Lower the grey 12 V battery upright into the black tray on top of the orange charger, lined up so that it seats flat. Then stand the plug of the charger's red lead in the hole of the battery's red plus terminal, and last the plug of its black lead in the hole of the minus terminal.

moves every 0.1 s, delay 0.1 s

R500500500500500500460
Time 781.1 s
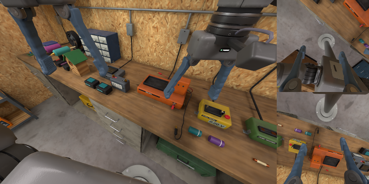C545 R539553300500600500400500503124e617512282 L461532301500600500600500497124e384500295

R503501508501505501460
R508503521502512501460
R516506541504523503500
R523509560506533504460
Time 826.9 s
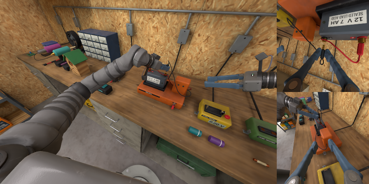C545 R590575348436550558567500575040e650568233 L545578385572550547445500584013e425582333

L500509500
L501507500
L501507500
L500506500
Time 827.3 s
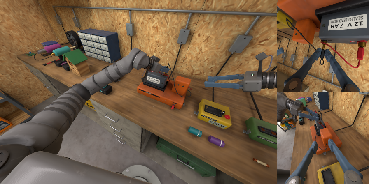C545 R590575348436550558567500575040e650568233 L545581385572550547445500584013e425583332

L500506500
hold
hold
hold
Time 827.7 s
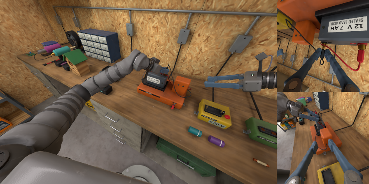C545 R590575348436550558567500575040e650568233 L545582385572550547445500584013e425584332

hold
L500503500
L500505500
L500507500
L500506500500500500527
hold
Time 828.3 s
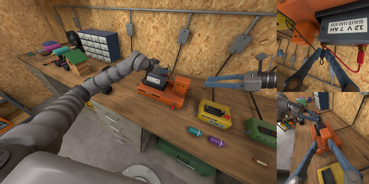C545 R590575348436550558567499575040e650568233 L545584385572550547445500584013e425585331

hold
hold
hold
hold
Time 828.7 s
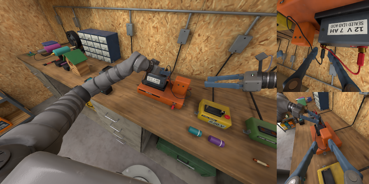C545 R590575348436550558567500575040e650568233 L545584385572550547445500584040e425585331

L498499499
L489493494
L479484487
L467472480
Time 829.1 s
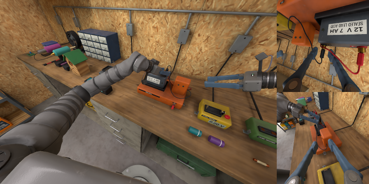C545 R590575348436550558567500575040e650568233 L543583384572550547445500583040e422585331

L460462475
L459457474
L462457475
L471463480
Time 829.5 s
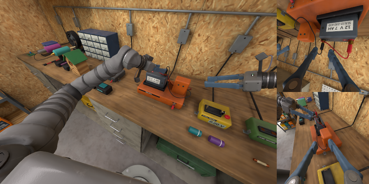C545 R590575348436550558567500575040e650568233 L530570376572550548445500583040e411578330

L480472486
L488483492
hold
L498497499
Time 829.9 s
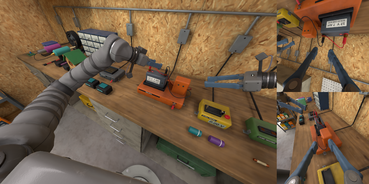C545 R590575348436550558567500575040e650568233 L525563372572550548445500583040e407574330

hold
hold
hold
hold
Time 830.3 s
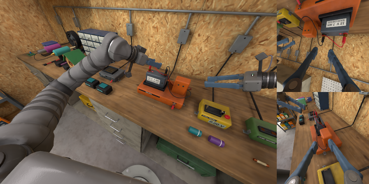C545 R590575348436550558567500575040e650568233 L525563372572550547445500584040e407573330

hold
hold
hold
hold
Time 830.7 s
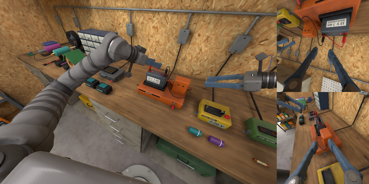C545 R590575348436550558567500575040e650568233 L525563372572550547445500584040e407573330

hold
hold
hold
hold
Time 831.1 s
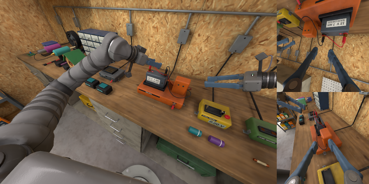C545 R590575348436550558567499575040e650568233 L525563372572550547445500584040e407573330

done
